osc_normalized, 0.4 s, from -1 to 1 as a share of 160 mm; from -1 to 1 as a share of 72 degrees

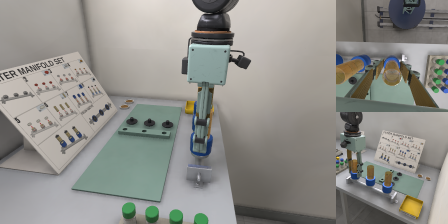R 553 -189 107, 0 0 -100, 12 99 0, 62. Camera 581 267 389, 13 -90 -43, -99 -15 2

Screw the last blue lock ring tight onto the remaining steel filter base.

[0.001, 0.000, 0.003, 0.000, 0.000, 0.009, 0.20]
